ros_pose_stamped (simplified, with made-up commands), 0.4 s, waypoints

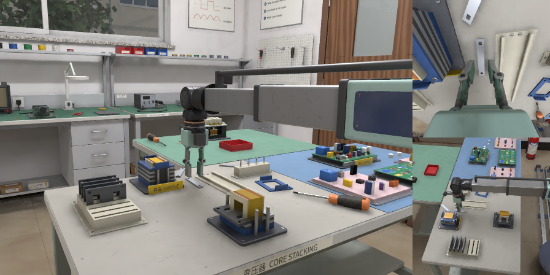R 902 2 41, 0 0 -100, -8 -100 0, 28. Base. Camera 25 510 343, 83 -52 -19, -53 -85 2
pose: {position: {x: 0.9016, y: 0.0016, z: 0.0406}, orientation: {x: 0.999, y: -0.038, z: 0.002, w: 0.000}}
gripper: {position: 0.0280}
base: {forward: 0.0000, left: 0.0000, turn_left: 0.000}

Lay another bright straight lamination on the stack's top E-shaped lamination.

pose: {position: {x: 0.9016, y: 0.0016, z: 0.0159}, orientation: {x: 0.999, y: -0.033, z: 0.001, w: 0.000}}
base: {forward: 0.0000, left: -0.0001, turn_left: 0.000}
